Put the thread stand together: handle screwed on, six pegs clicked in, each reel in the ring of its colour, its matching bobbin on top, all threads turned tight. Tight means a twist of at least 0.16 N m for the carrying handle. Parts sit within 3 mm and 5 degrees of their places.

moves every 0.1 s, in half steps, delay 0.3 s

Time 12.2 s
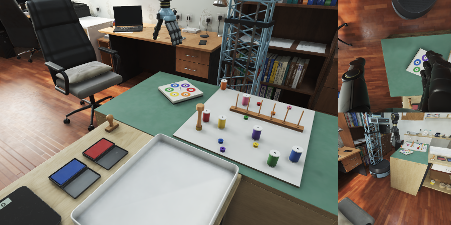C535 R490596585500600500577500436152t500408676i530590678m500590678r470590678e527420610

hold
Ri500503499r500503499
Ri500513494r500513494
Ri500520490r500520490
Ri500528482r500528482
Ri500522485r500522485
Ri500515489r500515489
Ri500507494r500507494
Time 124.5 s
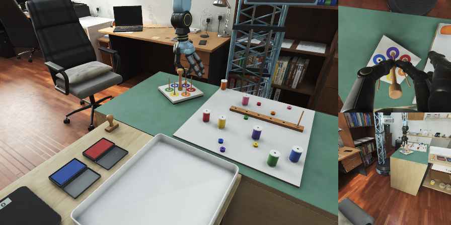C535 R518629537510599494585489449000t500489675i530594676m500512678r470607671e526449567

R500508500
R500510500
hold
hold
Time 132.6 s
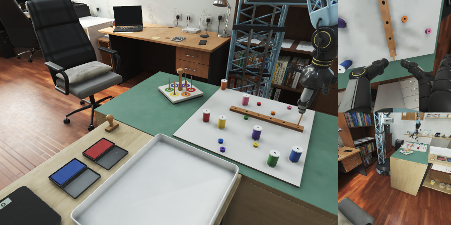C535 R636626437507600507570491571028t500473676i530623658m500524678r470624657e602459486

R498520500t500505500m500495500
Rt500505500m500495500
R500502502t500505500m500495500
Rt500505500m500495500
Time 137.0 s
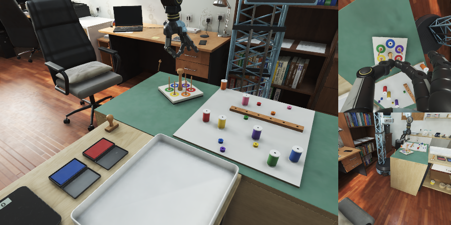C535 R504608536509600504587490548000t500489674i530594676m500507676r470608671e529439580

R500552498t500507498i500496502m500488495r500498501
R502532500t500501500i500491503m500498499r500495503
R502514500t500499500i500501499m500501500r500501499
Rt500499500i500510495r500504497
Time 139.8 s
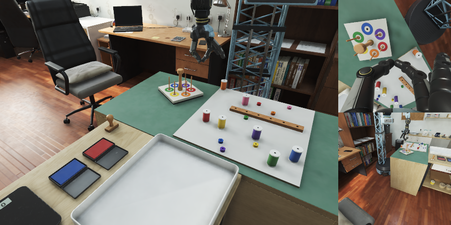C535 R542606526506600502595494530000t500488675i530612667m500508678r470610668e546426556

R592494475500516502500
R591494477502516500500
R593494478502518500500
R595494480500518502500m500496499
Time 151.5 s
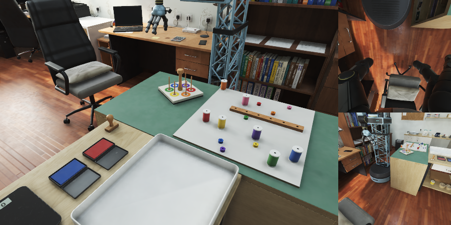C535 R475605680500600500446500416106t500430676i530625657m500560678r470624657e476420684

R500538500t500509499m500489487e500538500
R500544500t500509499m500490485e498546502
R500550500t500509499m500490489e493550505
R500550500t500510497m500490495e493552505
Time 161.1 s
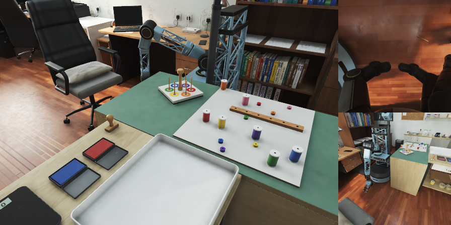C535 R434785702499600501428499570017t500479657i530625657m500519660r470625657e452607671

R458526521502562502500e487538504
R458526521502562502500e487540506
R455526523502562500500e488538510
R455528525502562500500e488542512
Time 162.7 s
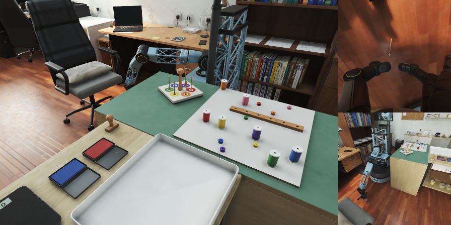C535 R392816723504600502581496559017t500479657i530625657m500519660r470625657e442659674

R498536502
R498516500
R500506500
hold
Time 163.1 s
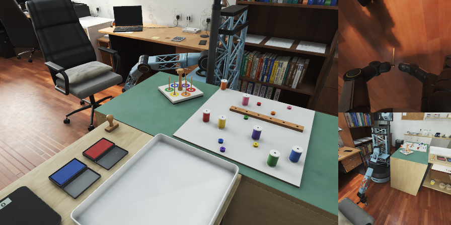C535 R388830726504600502583496556017t500479657i530625657m500519660r470625657e443674677

R500500500
hold
hold
hold
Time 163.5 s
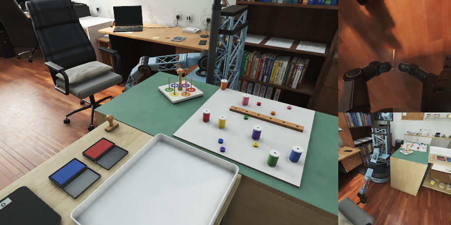C535 R388832726503600502583497556017t500479657i530625657m500519660r470625657e443674677

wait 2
R500510500
R502524498500502500500
R505546497500504500500
R505560497
R505564497500502500500
R503552496
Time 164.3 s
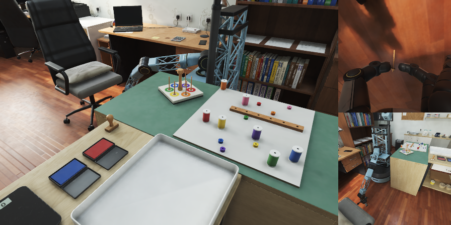C535 R388834726503600502583497556017t500479657i530625657m500519660r470625657e443676677

R502536498
R502522500
R500510500
R500502500
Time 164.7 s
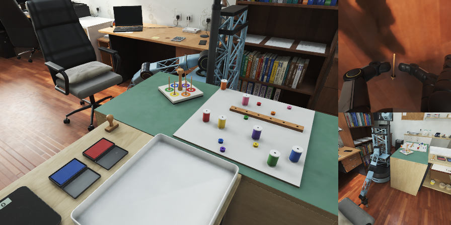C535 R389846725504600502584496555017t500479657i530625657m500519660r470625657e446689678

R500500500
hold
hold
R500502500
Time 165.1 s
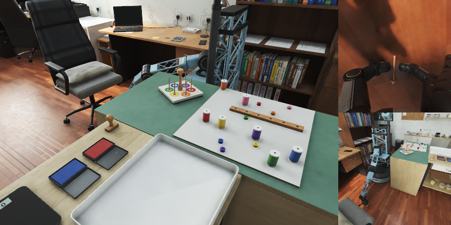C535 R389849725503600502584497555017t500479657i530625657m500519660r470625657e447692679

R500504500
R500506500
R500506500
R500506500
R500504502
R500504502
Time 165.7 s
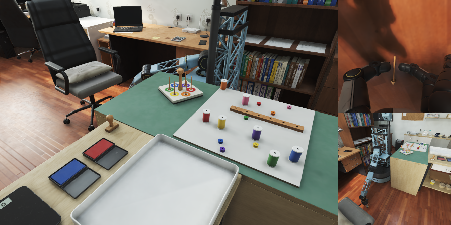C535 R389850725503600502584497555017t500479657i530625657m500519660r470625657e448694679

R500506500
R500500500
Rt500499501
hold
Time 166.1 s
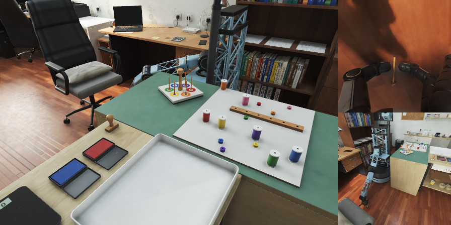C535 R389851725503600502584497555017t500479657i530625657m500519660r470625657e448694680

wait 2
Rt500499501
Rt500500501
Rt500504501m500496500
R498500498t500505500m500495500
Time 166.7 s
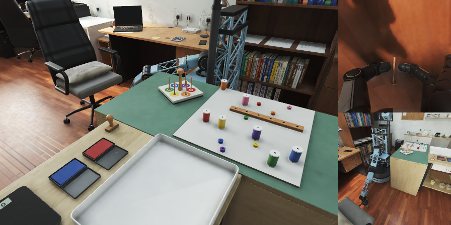C535 R389851725503600502584497555017t500479657i530625657m500519660r470625657e448694680

Rm500495500
Rt500504500m500495500
Rt500503500m500495500
Rt500503500m500495500
Rt500504500m500495500
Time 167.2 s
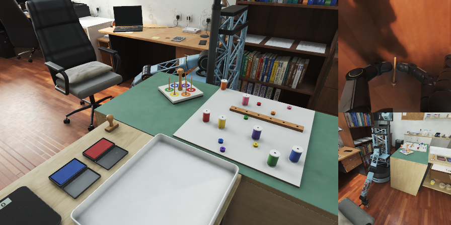C535 R389851725503600502584497555008t500483658i530625657m500514660r470625657e448694679

Rt500504500m500495500
Rt500504500m500497500
R502502500t500500499m500498499
Rt500501498i500496504m500496497r500495504
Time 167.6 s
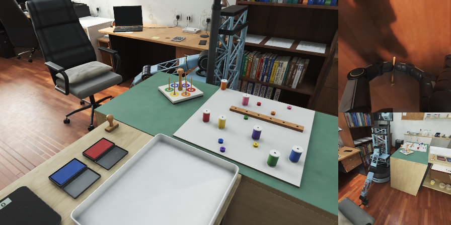C535 R389851725503600502584497555000t500486658i530625657m500509660r470625657e448694679

Rt500501498i500493506m500495496r500493506
Rt500503499m500495497r500493506
Ri500492506r500492506
R500502500i500492506r500492506
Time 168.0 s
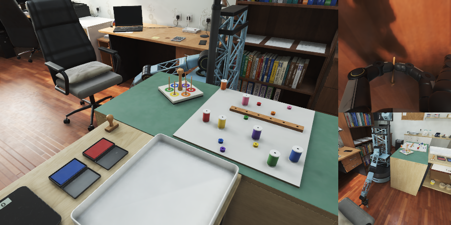C535 R389851725503600502584497555000t500486657i530622659m500508660r470621659e448694679

Ri500492506r500492506
Rt500502499i500492505r500492505
Ri500492505r500492505
Ri500492505r500492505
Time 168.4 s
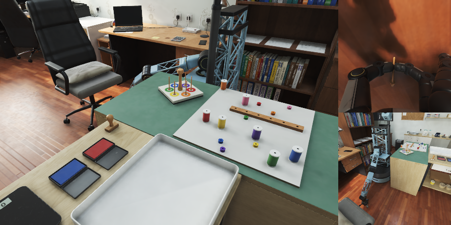C535 R389851725503600502584497554000t500487657i530615665m500508659r470614665e448694679

Ri500492505r500492505
R500500500500500500500
R498496500i500492505r500492505
R496492497499500504500i500493504r500492504
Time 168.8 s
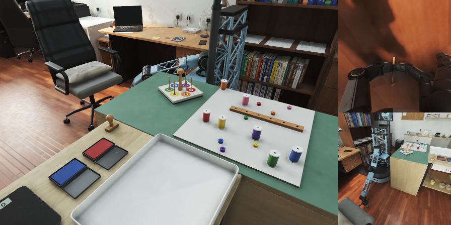C535 R389851725504600502584495554000t500487657i530610668m500508660r470610668e448695679

R496486499
R498482500
R500480500498500502500i500497502r500498501
R500478500
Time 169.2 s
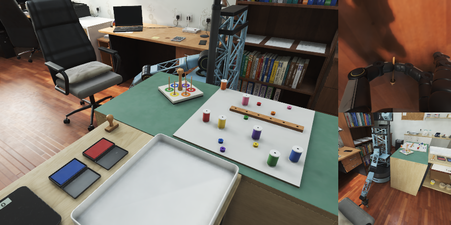C535 R389850725504600503584495554000t500487657i530604672m500507659r470603672e448694678

R500482502
R502492500
hold
hold
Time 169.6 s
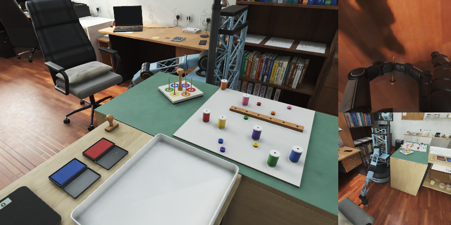C535 R389845725503600502584497554000t500487657i530601674m500507659r470600673e446688678

hold
R500484500t500504498i500501499m500495497r500502499
R502462500500498500500t500508496i500503498m500488493r500504498
R506426503500490500500
R513402506500482500500t500509495i500503498m500486492
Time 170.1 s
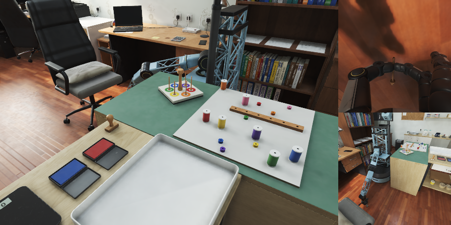C535 R389845725503600502584497554000t500487657i530600674m500507659r470600673e445686678

R519388509500470500500m500485491e485382491
R529390511500462498500t500510494m500484490
R538392515498454498500i500499500r500499501
R545392520498448498500t500511494i500498501m500483489
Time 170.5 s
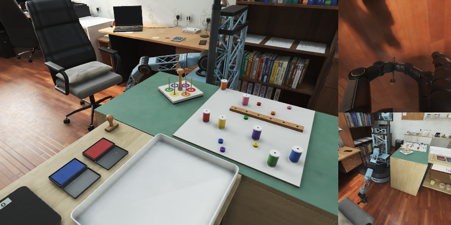C535 R391828726501600502578497562000t500488657i530603672m500507660r470603672e442664677

R551394523498442498500
R555392524498436498500t500512493i500498501m500481488r500497501
R558390526498432498500
R558390526498428498500t500513492i500497502m500479486r500497501
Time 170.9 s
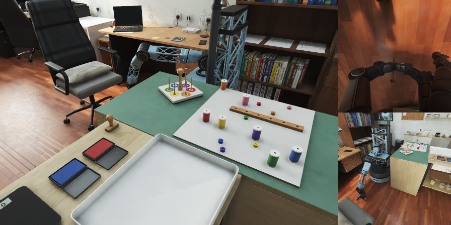C535 R399806729500600503552497585000t500488658i530602672m500507660r470603672e445637683

R556390526498426498500
R556390526498426498500t500514491i500497502m500478485r500497502
R557390524496426497500t500515490i500497502m500477483r500497502
R557392524496426497500
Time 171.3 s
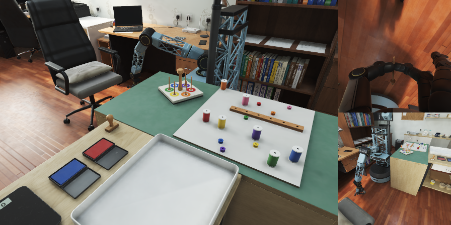C535 R409785734499600503510497599000t500488658i530601673m500506660r470600673e452617691

R556392526498428498500i500497501r500497501
R556390526499428496500
R558390528499432496500
R556392528498434498500
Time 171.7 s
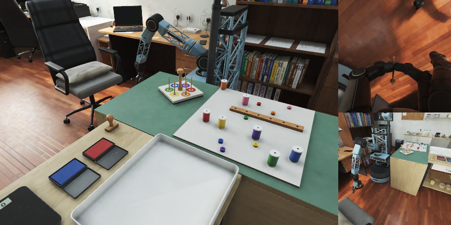C535 R422759740497600502451497587000t500488658i530597676m500506661r470597675e472588703

R556392526498440498500t500512492i500501500m500481487r500501500
R556390526499444496500t500509494i500503498m500484490r500504499
R556392526499450496500t500507495i500506497m500488492r500506497
R554394528498458498500t500505497i500509495m500492495r500509496
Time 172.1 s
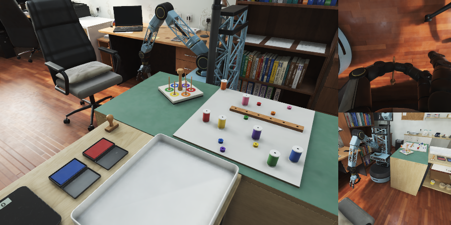C535 R434736745497600501415497553000t500488658i530595676m500506661r470595676e492569707

R549408523498472498500t500503498i500512494m500494497r500511494
R539424519498484498500i500512493r500511493
R528446515i500509494r500509494
R518464511i500506496r500507495
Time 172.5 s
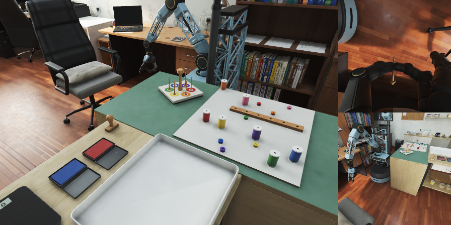C535 R445716750498600501403498524000t500488658i530601673m500506661r470601673e507559706

R508484503i500504497
hold
R500500502
Ri500502499r500502499
